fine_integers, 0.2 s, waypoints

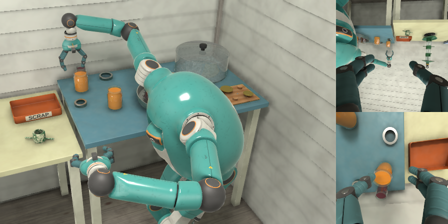R 354 -582 172, 0 0 -100, 100 -3 0, 73, tips 0 -45 145, 12 44 147, -12 44 146. L 462 212 249, -10 -93 -35, 99 -10 0, 77, tips 0 47 146, 12 -46 146, -12 -47 146. Base. Camera 656 1169 1058, -36 -75 -55, -91 40 5
35375,-58191,17167,-22486,-21900,-58,7250,0,-4546,14526,1151,4427,14690,-1152,4401,14646,46234,21174,24884,15540,14064,-10851,7673,0,4743,14558,1151,-4625,14630,-1152,-4655,14623,0,0,0

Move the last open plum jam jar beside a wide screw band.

33885,-61884,15767,-22478,-21917,-52,7248,0,-4572,14525,1152,4437,14691,-1151,4337,14645,46245,21186,24871,15541,14065,-10850,7671,0,4765,14556,1152,-4651,14621,-1151,-4748,14617,0,0,0
